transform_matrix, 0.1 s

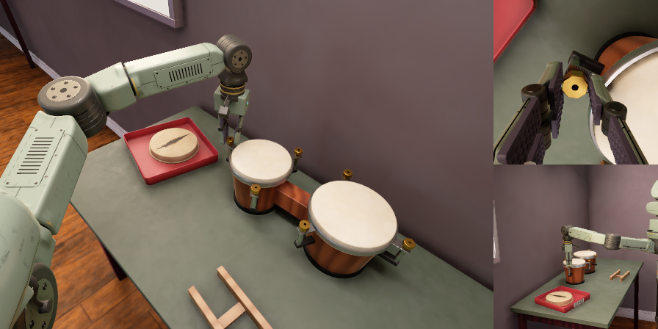R 799 -211 177, 0 0 -100, -13 -99 0, 23. Base. Camera 122 -303 697, 74 4 -68, 12 -99 7
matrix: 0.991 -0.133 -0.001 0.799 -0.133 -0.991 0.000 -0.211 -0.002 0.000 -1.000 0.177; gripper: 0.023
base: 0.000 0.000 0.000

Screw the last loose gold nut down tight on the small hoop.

matrix: 0.802 -0.598 -0.001 0.800 -0.598 -0.802 0.001 -0.210 -0.002 0.000 -1.000 0.177; gripper: 0.018
